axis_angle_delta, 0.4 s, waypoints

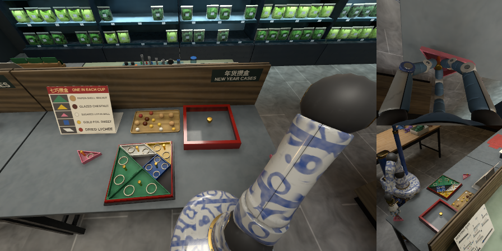R 307 -296 91, 0 0 -100, 96 -26 1, 9, tips 0 -14 144, 10 6 144, -11 6 144. Base. Camera 18 147 750, 65 -3 -76, -5 -100 0

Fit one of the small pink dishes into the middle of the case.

position: 3.0 8.1 3.4; rotation: -0.01 0.02 -1.00 17.9; gripper: 0.0; thumb: 0.0 1.2 -0.6; index: -1.5 -0.9 -1.0; middle: 1.5 -0.8 -1.0
base: 0.0 0.0 0.0
